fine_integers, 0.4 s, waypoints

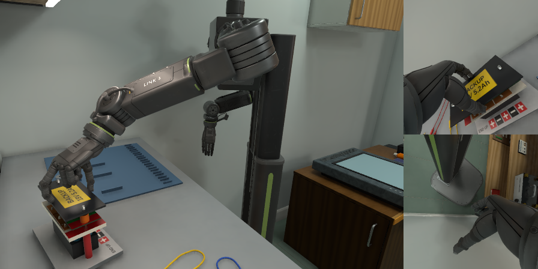R 86 -249 804, -5 -60 -80, 10 79 -60, 81, tips 13 -10 103, 18 89 104, 3 90 105, -11 90 102, -24 88 86. L 455 531 989, 6 9 -99, -75 -66 -11, 66, tips 12 2 104, 20 -76 105, 5 -78 105, -8 -35 47, -18 -35 43. Base. Camera 220 1046 1285, -6 -95 -31, -100 5 3
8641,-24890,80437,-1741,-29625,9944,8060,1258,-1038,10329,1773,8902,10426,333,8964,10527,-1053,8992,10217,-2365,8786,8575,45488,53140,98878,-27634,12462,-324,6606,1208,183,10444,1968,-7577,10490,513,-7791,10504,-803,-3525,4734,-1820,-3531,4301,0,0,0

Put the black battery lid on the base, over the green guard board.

8645,-24875,80442,-1745,-29633,9937,8060,1252,-1034,10329,1776,8898,10428,330,8961,10529,-1056,8989,10218,-2367,8783,8577,45484,53140,98392,-27636,12452,-327,5111,1208,-417,10544,1968,-7277,10590,513,-7491,10504,-808,-3535,4711,-1797,-3538,4309,10,-3,0
